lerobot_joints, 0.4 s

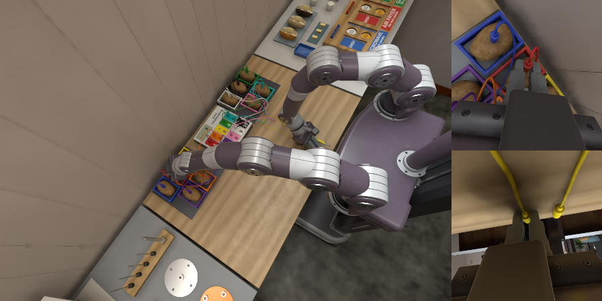R joints -29 54 21 98 26 51 5, 221 -9 18, -70 0 -71, -1 -100 1, 12. L joints 21 60 10 62 2 11 22, 678 425 108, 57 21 -80, 63 -74 25, 11. Torso joints 777. Base. Camera 229 487 1017, 30 -26 -92, -83 -54 -12
{"right_j1.pos": -29.5, "right_j2.pos": 53.8, "right_j3.pos": 20.8, "right_j4.pos": 97.6, "right_j5.pos": 26.4, "right_j6.pos": 51.1, "right_j7.pos": 5.4, "right_grip.pos": 12, "left_j1.pos": 21.0, "left_j2.pos": 60.1, "left_j3.pos": 9.8, "left_j4.pos": 61.5, "left_j5.pos": 1.9, "left_j6.pos": 11.2, "left_j7.pos": 22.1, "left_grip.pos": 12, "t1.pos": 776.9, "forward.pos": 0.0, "left.pos": 0.0, "turn_left.pos": 0.0}

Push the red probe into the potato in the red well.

{"right_j1.pos": -29.6, "right_j2.pos": 53.9, "right_j3.pos": 20.9, "right_j4.pos": 97.6, "right_j5.pos": 26.4, "right_j6.pos": 50.8, "right_j7.pos": 5.5, "right_grip.pos": 0, "left_j1.pos": 20.6, "left_j2.pos": 60.8, "left_j3.pos": 10.2, "left_j4.pos": 61.4, "left_j5.pos": 0.9, "left_j6.pos": 10.3, "left_j7.pos": 23.4, "left_grip.pos": 0, "t1.pos": 776.7, "forward.pos": 0.0, "left.pos": 0.0, "turn_left.pos": 0.0}
